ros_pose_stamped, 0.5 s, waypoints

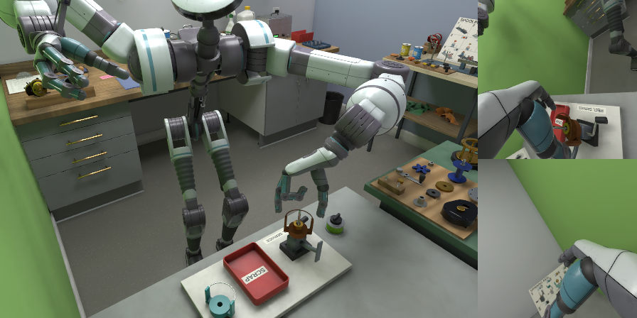R 595 -349 518, 57 73 -38, 82 -54 19, 119, tips 21 -14 152, 30 130 154, 6 130 155. L 713 52 155, 36 -21 -91, 52 85 0, 58, tips 21 -4 154, 21 -111 155, 9 -54 93. Base. Camera 1271 -335 735, -78 31 -54, 37 93 0
right_pose: {position: {x: 0.5950, y: -0.3490, z: 0.5177}, orientation: {x: -0.707, y: -0.439, z: -0.521, w: 0.191}}
right_gripper: {position: 0.1190}
right_thumb: {thumb_x: 0.0213, thumb_y: -0.0136, thumb_z: 0.1519}
right_index: {index_x: 0.0299, index_y: 0.1296, index_z: 0.1536}
right_middle: {middle_x: 0.0058, middle_y: 0.1303, middle_z: 0.1545}
left_pose: {position: {x: 0.7131, y: 0.0524, z: 0.1554}, orientation: {x: 0.266, y: 0.940, z: -0.056, w: 0.205}}
left_gripper: {position: 0.0581}
left_thumb: {thumb_x: 0.0209, thumb_y: -0.0042, thumb_z: 0.1535}
left_index: {index_x: 0.0211, index_y: -0.1110, index_z: 0.1551}
left_middle: {middle_x: 0.0090, middle_y: -0.0543, middle_z: 0.0926}
base: {forward: 0.0000, left: 0.0000, turn_left: 0.000}

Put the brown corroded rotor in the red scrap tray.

right_pose: {position: {x: 0.5950, y: -0.3488, z: 0.5177}, orientation: {x: -0.707, y: -0.439, z: -0.521, w: 0.191}}
right_thumb: {thumb_x: 0.0212, thumb_y: -0.0135, thumb_z: 0.1519}
right_index: {index_x: 0.0300, index_y: 0.1295, index_z: 0.1536}
right_middle: {middle_x: 0.0057, middle_y: 0.1302, middle_z: 0.1545}
left_pose: {position: {x: 0.7200, y: 0.0481, z: 0.1326}, orientation: {x: 0.261, y: 0.927, z: -0.072, w: 0.259}}
left_gripper: {position: 0.0580}
left_thumb: {thumb_x: 0.0210, thumb_y: -0.0042, thumb_z: 0.1535}
left_index: {index_x: 0.0211, index_y: -0.1112, index_z: 0.1551}
left_middle: {middle_x: 0.0089, middle_y: -0.0544, middle_z: 0.0921}
